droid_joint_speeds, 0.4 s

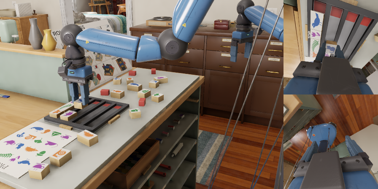R joints 0 -17 130 0 -113 0, 315 -215 106, 0 0 -100, 0 -100 0, 94. L joints 48 19 83 0 -103 -109, 399 564 73, 0 -1 -100, -88 -47 1, 33. Torso joints 793. Base. Camera -480 929 456, 76 -54 -37, -59 -81 -3

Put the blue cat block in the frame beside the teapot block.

[-0.01, 0.00, 0.00, 0.00, 0.00, 0.01, 0.00, 0.03, 0.05, -0.16, 0.01, 0.10, -0.13, 0.75, 0.000, 0.000, 0.000, 0.000]
